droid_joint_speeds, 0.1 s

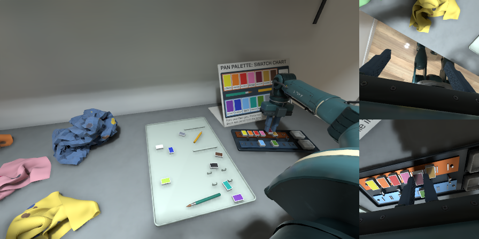R joints 52 75 -48 52 -100 98 5, 362 -657 44, -15 9 -98, -52 -85 1, 18. L joints -17 128 50 130 134 -86 61, 283 210 283, 0 0 -100, 0 -100 0, 110. Torso joints 336. Base. Head -30 36. Camera 105 -44 479, 70 -40 -59, -50 -87 0

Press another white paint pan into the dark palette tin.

[-0.03, -0.02, -0.01, -0.02, 0.01, -0.05, 0.00, 0.92, 0.00, 0.00, 0.00, 0.00, 0.00, 0.00, 0.00, 0.00, 0.000, 0.000, 0.000, 0.00, 0.00, 0.00]
